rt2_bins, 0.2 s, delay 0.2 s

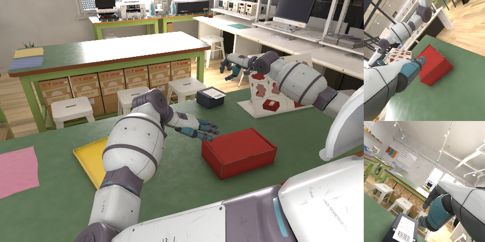R 1015 -298 213, 57 7 -82, 81 10 57, 12, tips 22 35 153, 23 81 154, 9 54 93. L 707 111 119, 22 -11 -97, 10 99 -9, 35, tips 73 -128 91, 38 -177 119, 6 -189 126. Base. Camera 54 486 685, 75 -41 -53, -48 -88 -1

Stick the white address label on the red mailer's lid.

0 123 127 106 131 108 130 229 128 128 128 128 128 128 128 128 128 128 128 128 128 128 128 181 128 128 128 128 128 128 128 128 128 128 128 128
